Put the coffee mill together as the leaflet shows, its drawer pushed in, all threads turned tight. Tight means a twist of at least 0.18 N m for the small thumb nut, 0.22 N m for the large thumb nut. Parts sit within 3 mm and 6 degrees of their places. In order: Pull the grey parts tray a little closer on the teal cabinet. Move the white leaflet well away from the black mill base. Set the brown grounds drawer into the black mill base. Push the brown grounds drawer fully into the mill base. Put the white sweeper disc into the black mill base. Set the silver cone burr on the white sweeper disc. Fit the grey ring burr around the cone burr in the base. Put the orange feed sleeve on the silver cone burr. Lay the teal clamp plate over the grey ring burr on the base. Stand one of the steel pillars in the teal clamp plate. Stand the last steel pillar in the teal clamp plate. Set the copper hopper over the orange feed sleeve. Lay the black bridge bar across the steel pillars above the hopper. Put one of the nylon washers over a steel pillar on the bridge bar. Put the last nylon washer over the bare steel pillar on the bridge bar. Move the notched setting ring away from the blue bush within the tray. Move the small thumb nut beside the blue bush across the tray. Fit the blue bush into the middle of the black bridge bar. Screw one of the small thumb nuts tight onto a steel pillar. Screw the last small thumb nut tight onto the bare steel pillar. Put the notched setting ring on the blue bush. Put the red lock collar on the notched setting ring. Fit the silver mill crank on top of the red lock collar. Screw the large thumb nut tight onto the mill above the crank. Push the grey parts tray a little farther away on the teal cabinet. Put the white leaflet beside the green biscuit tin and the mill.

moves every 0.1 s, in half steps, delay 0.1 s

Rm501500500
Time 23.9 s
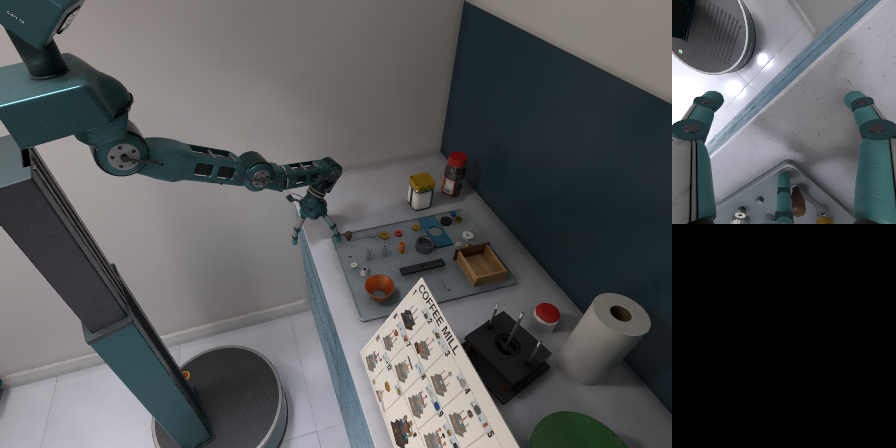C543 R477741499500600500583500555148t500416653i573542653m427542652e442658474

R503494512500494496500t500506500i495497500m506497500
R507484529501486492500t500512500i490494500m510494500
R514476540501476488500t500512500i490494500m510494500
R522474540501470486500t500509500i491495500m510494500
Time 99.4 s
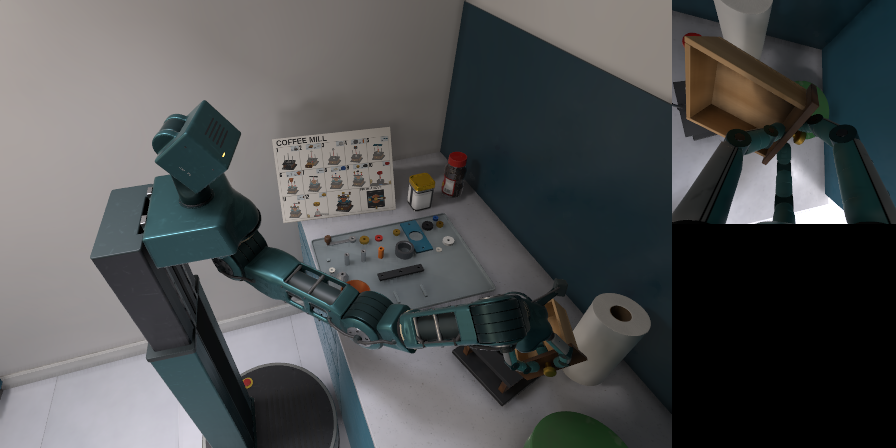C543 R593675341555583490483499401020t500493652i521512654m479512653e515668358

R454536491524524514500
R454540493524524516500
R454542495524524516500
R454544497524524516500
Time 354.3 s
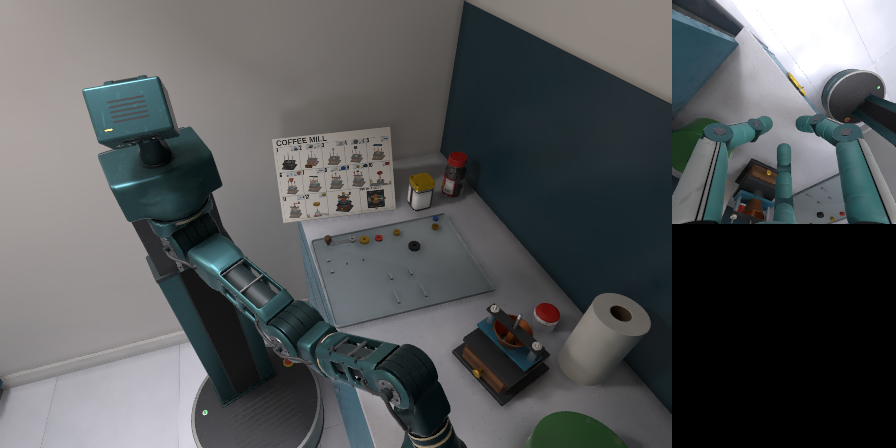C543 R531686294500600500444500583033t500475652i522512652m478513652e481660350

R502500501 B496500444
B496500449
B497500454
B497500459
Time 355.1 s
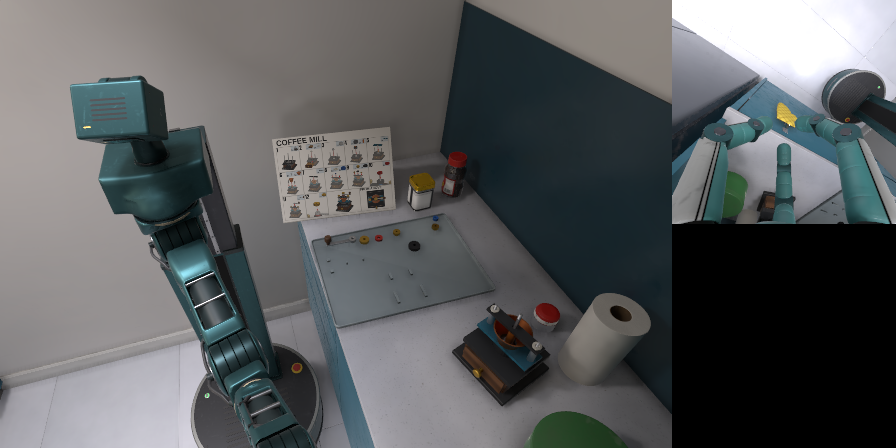C543 R491685268500600500468500595033t500475652i522512652m478513652e456660334

R502500502 B499500489
B499500495
B492500499
R502500500 B480500500
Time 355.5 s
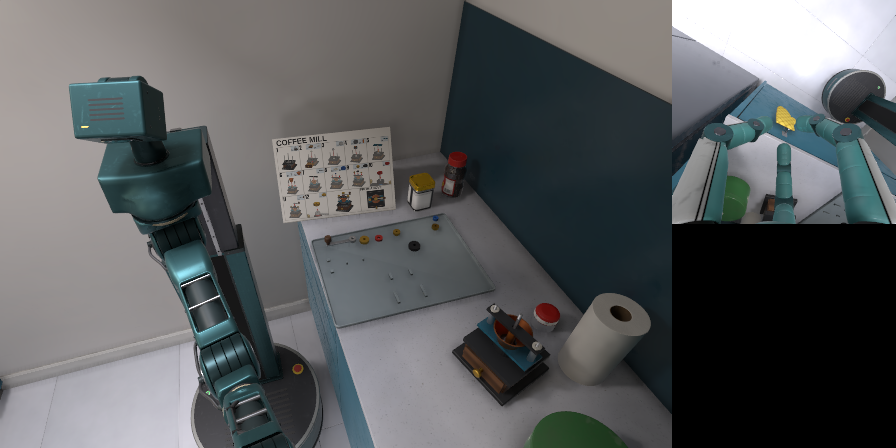C543 R487686266500600500470500595033t500475652i522512652m478513652e453660333

B469500500
B469500499
B479500499
B493500500
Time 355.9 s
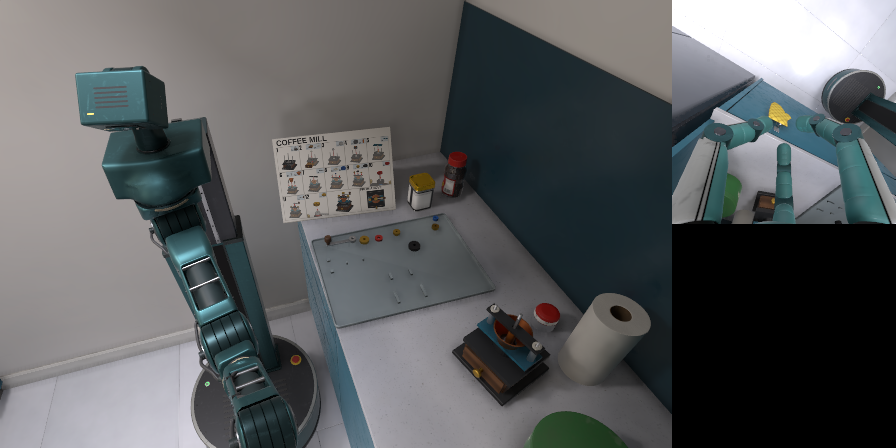C543 R484685279500600499470501595033t500475652i522512652m478513652e451660344

B500500506
B503500514
B503500523
B502500530
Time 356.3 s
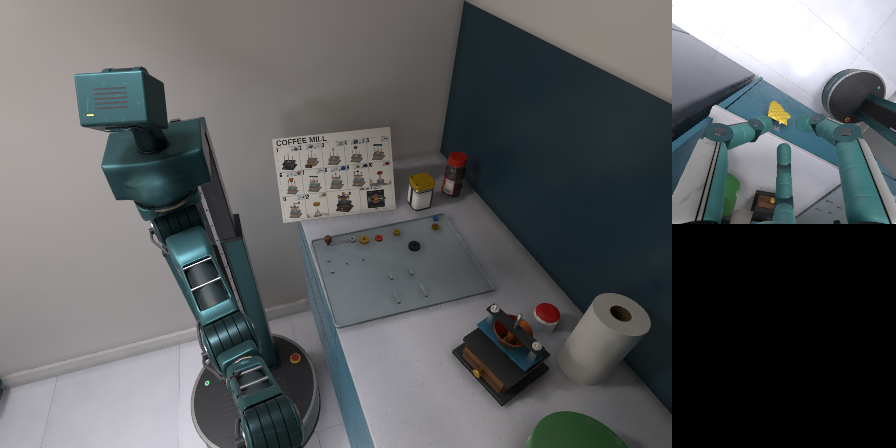C543 R488687278500600500468500595033t500475652i522512652m478513652e451660346

B502500536
R502498504 B503500541
B505500547
B505500553
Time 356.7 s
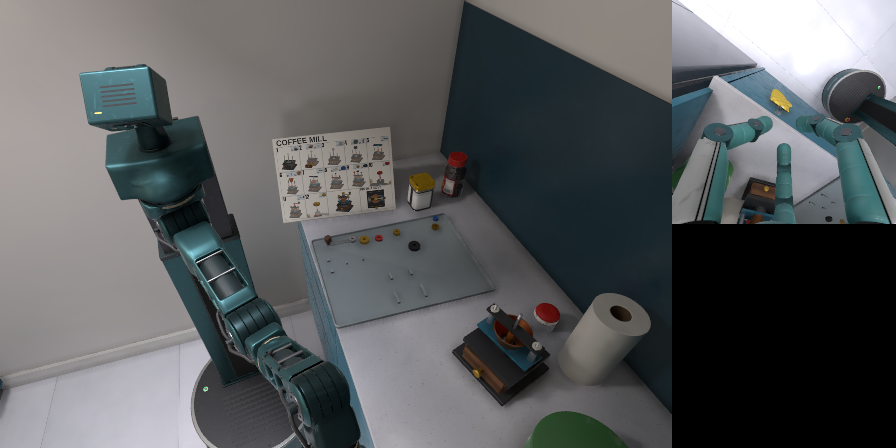C543 R505685290500600499457501590033t500475652i522512652m478513652e461660350

B505500558
R501498504 B505500563
R500496506 B506501568
B507501572
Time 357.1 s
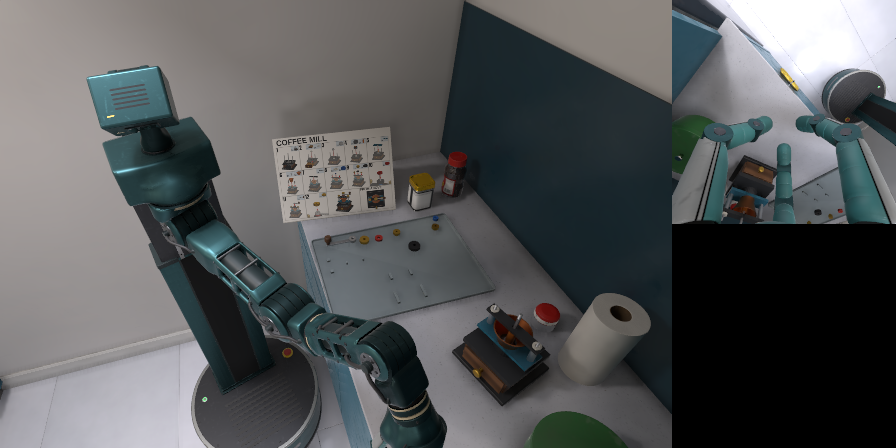C543 R532685309500600500442500581033t500475652i522512652m478513652e476660360

B507501575
B507501577
B507501580
B507501582
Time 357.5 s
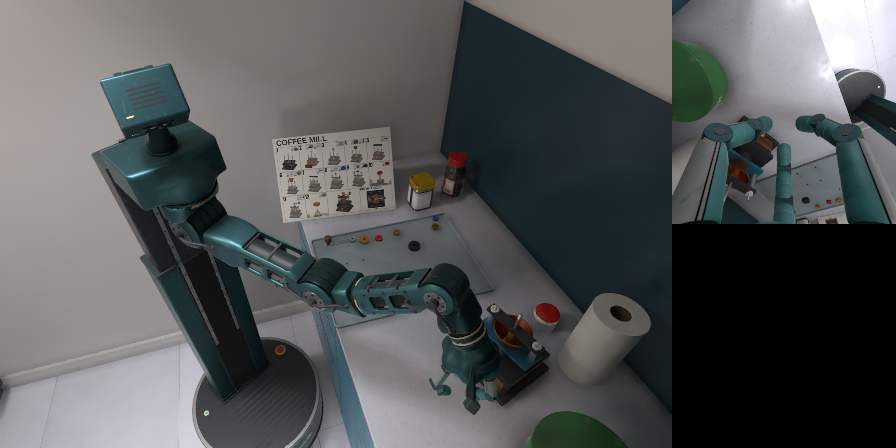C543 R559686339500600500425500566033t500475652i522512652m478513652e493660376

R500498503 B507501584
B507501584
B508501584
B508501583
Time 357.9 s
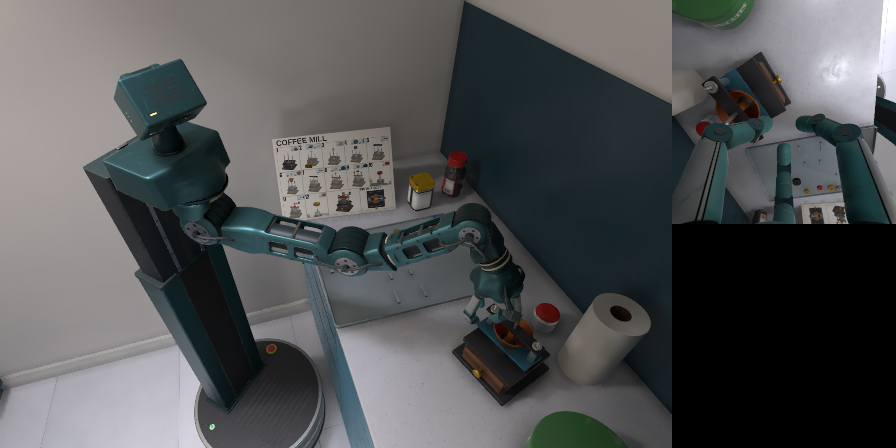C543 R580685379500600500411500545033t500475652i522512652m478513652e507660398

B507501582
B507501580
B507501577
B506501574
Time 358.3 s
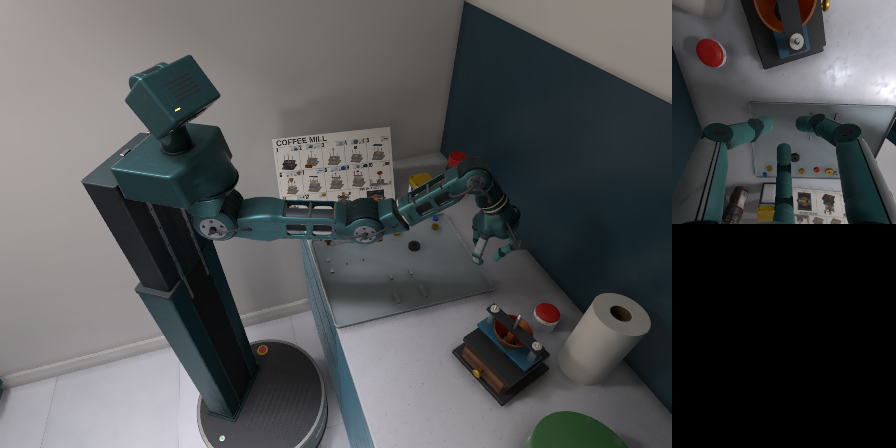C543 R591685422500600500402500521033t500475652i522512652m478513652e515660423

R499500498 B506501571
B506501567
B505501562
B504501557
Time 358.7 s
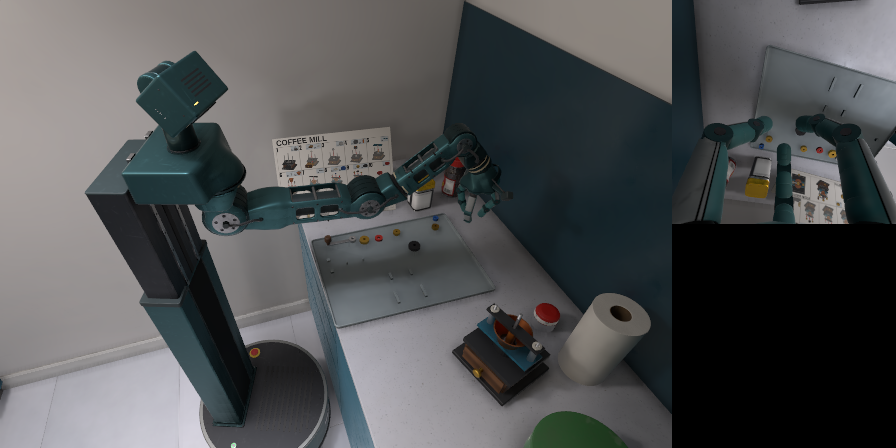C543 R591686460500600500400500500033t500475652i522512652m478513652e517660445

B504501552
R500500498 B504501546
B504501539
R502500498 B503500533
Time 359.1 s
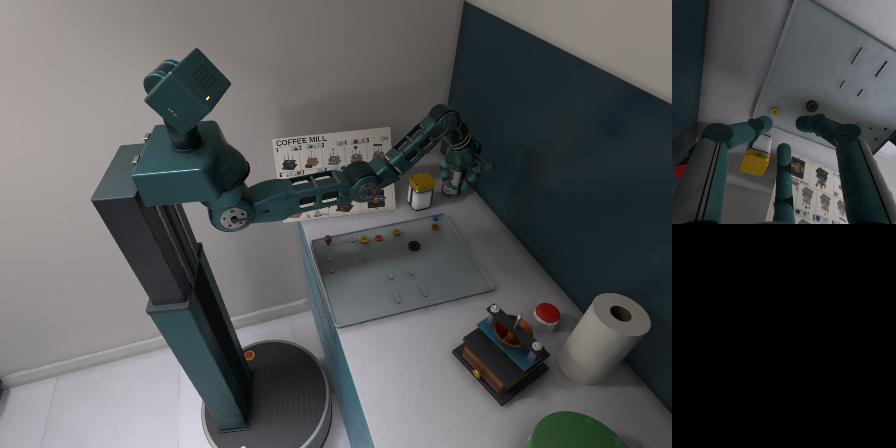C543 R586686487500600500401500485033t500475652i522512652m478513652e515660461

B502500526
R500498498 B501500520
B501500513
R500498496 B500500506
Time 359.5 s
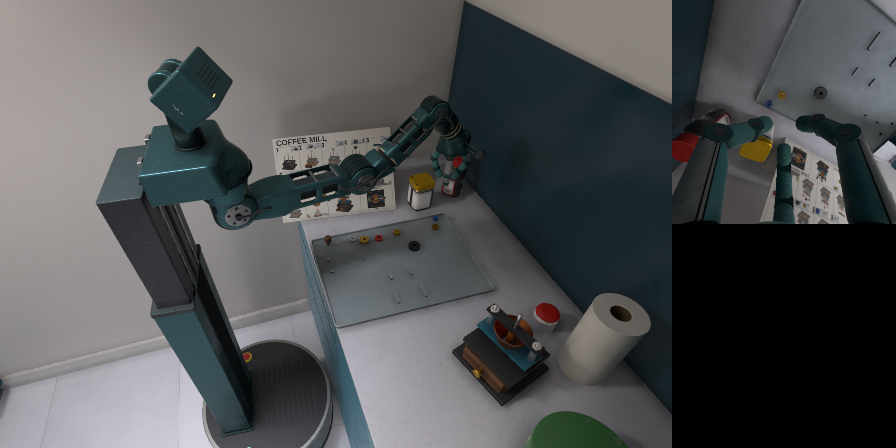C543 R583686499500600500403500478033t500475652i522512652m478513652e513660470

hold
hold
hold
hold
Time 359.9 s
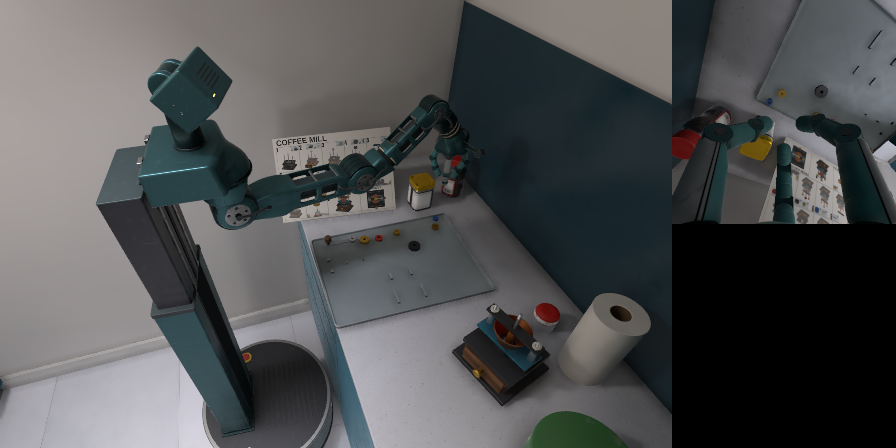C543 R582685499500600500403500477033t500475652i522512652m478513652e513660470

R500532502
R498566502
R498592502
R500602504
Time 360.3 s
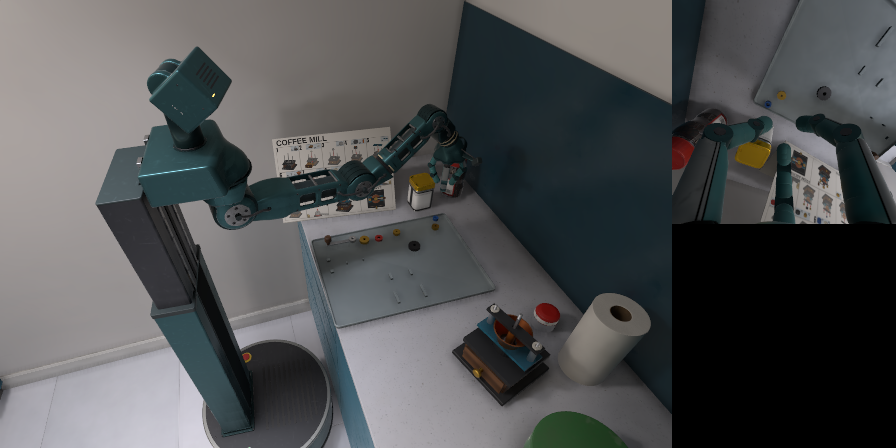C543 R582695500500600500403500477033t500475652i522512652m478513652e512666470

R498608504
R498606504
R498606504
R498602504
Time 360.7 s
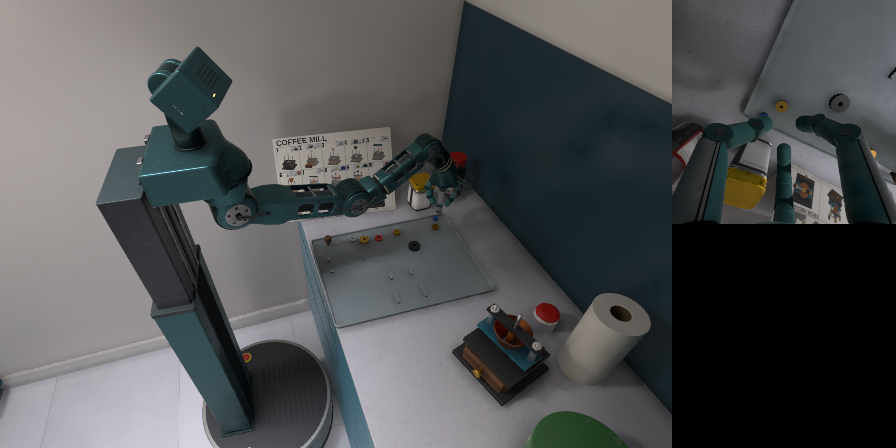C543 R582718501500600500403500477033t500475652i522512652m478513652e509680469

R498586502
R500562502
R500534502
R500512500
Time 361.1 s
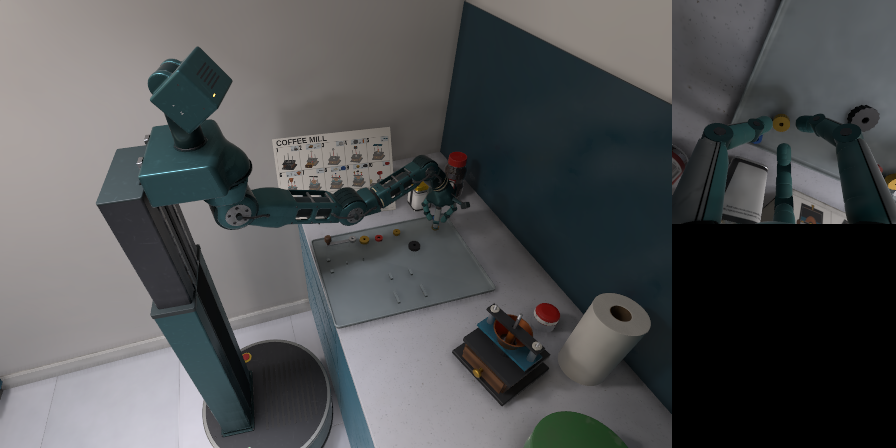C543 R582735501500600500403500477033t500475652i522512652m478513652e506687468

hold
R500500500
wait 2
R502504502500498502500
R502510506
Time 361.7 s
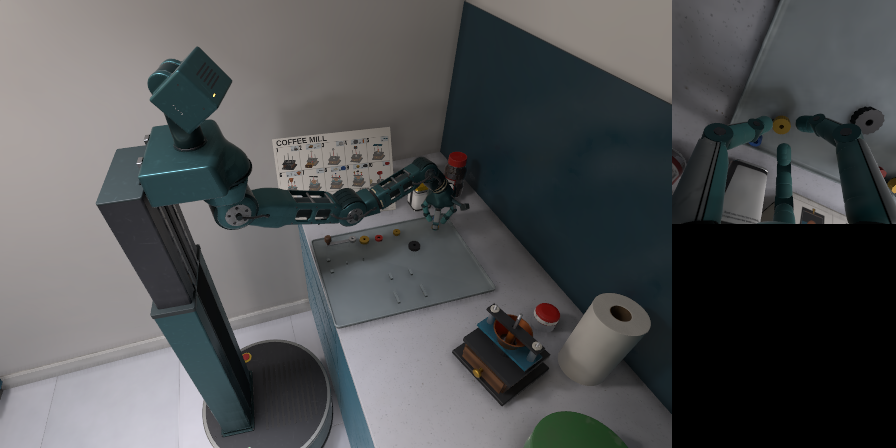C543 R581736501500600500403500477033t500475652i522512652m478513652e506688468

R502516504
R500520502
R500520500
R500518500
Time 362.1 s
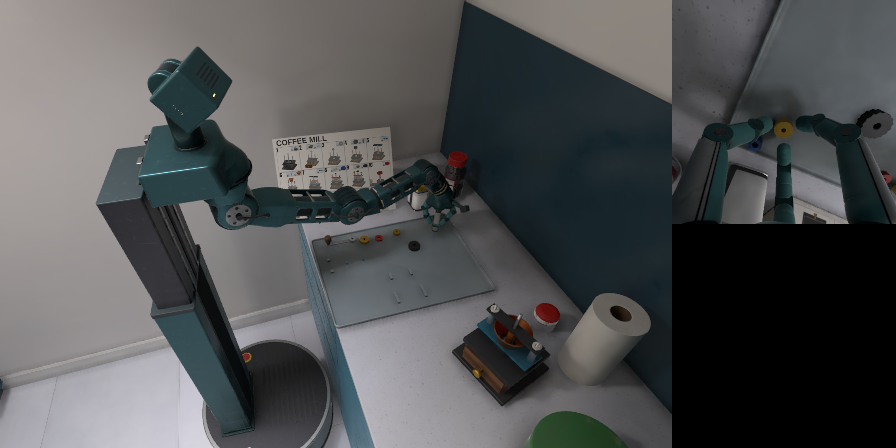C543 R582739502499600500403499476033t500475652i522512652m478513652e506687468

R500510500
hold
hold
Rt500505500i496498500m504498500
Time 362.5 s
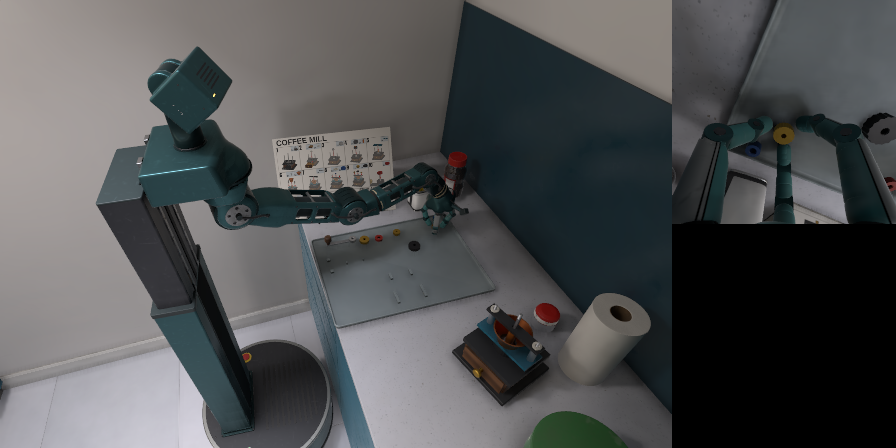C543 R582741502499600500403499476033t500475652i522512652m478513652e506687468

hold
Rt500505500i496497500m504498500
Rt500505500i496497500m504498500
Rt500505500i496497500m504498500
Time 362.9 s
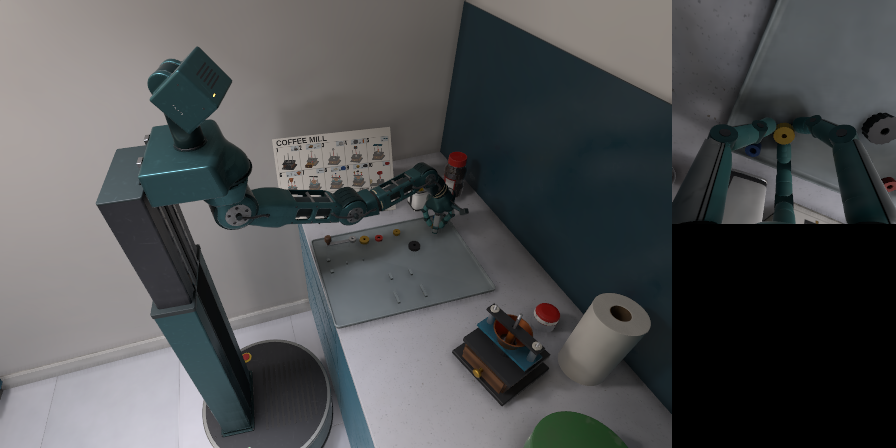C543 R582741502499600500403499476024t500480653i518510653m481511652e506687468

Rt500501500i499500500m501500500
Rt500506497i492495496m508495496
R500502500t500512493i484491491m516491491
Rt500517491i479488487m521488487
Rm520489488
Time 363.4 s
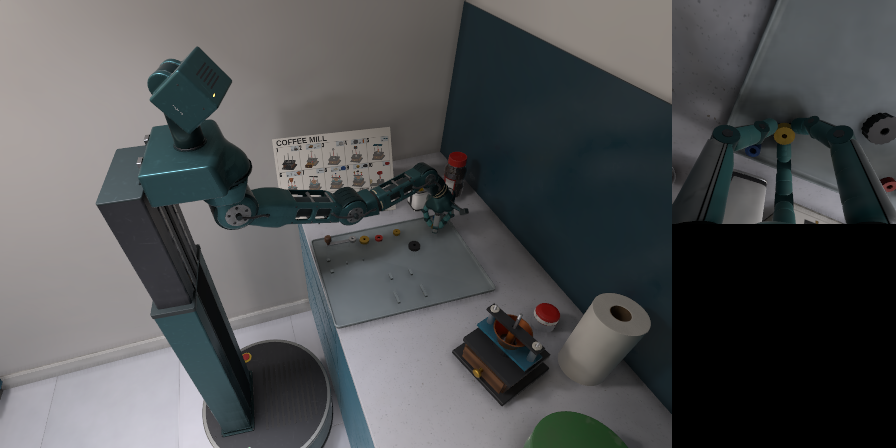C543 R582741502499600500403499476020t500482652i516509652m483510652e506687468

Rt500515493
hold
Rm519489489
hold
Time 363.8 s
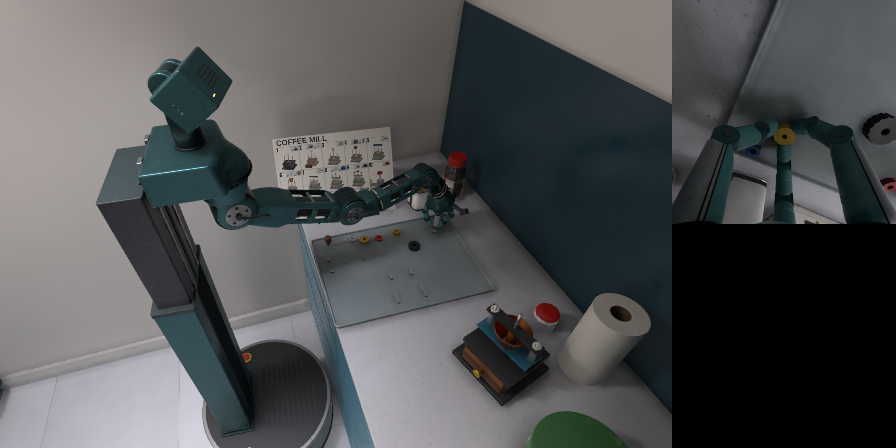C543 R582742502499600500403499476019t500483652i516509652m483510652e506687468

hold
hold
R500490498
R500476498
R497472484500502500500
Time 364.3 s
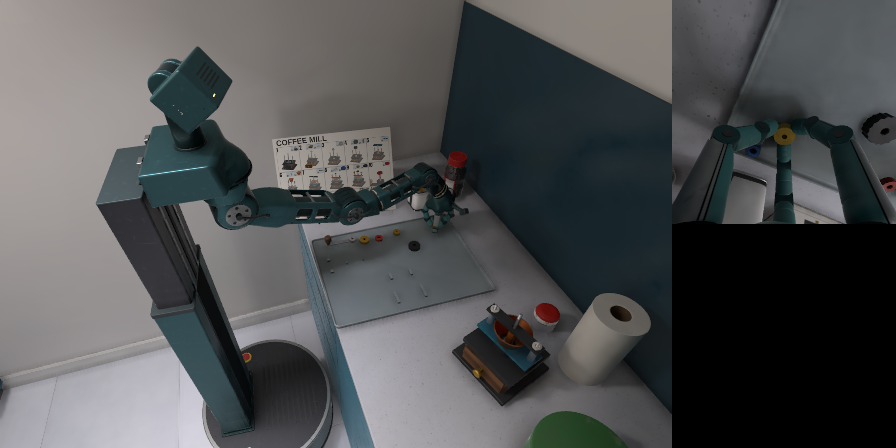C543 R582741502499600500403499476019t500483652i515509652m483510652e506687468

R494480460500506500500
R492492436500510500500
R489496424500514500500
R489498418500514500500
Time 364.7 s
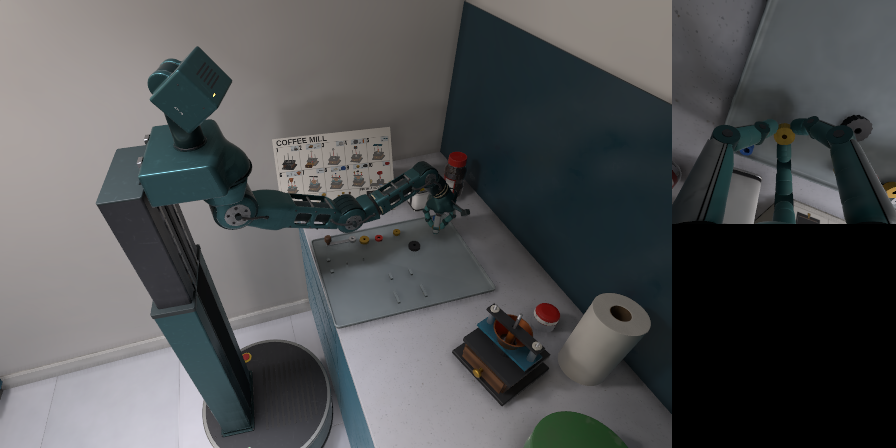C543 R581737494500600500402500480019t500483652i515509652m483510652e505693464

R489500418500514502500
R489500418500514502500
R489500420498514502500
R489506430498512500500
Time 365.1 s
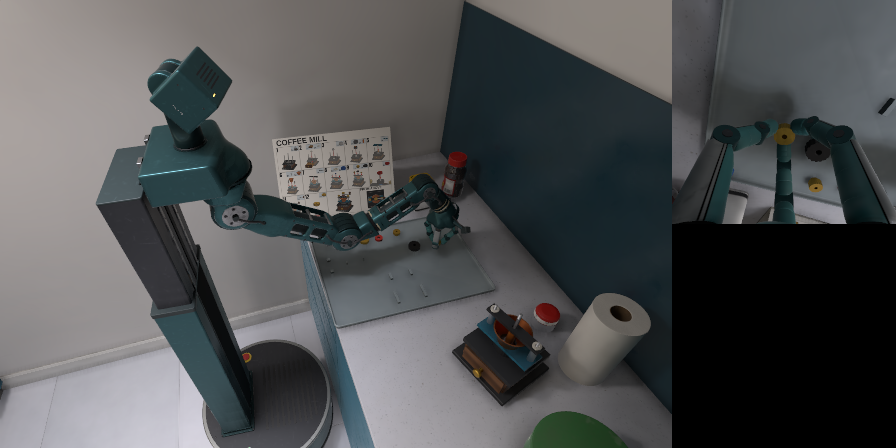C543 R578736476500600501400500491019t500483652i515509652m483510652e502702455

R494514448500508500500
R497522468500506502500
R500522488
R500518498498500500500
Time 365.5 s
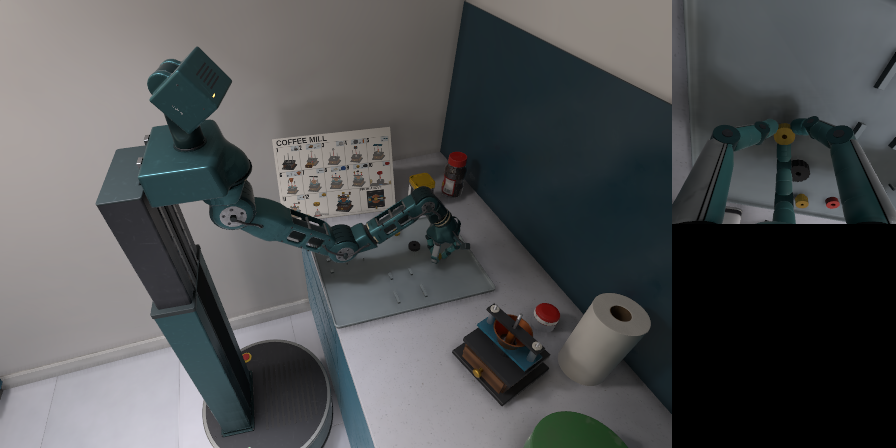C543 R577739464499600501400499498019t500483652i515509652m483510652e500706449

hold
hold
hold
Rt500508496i490495495m510494495
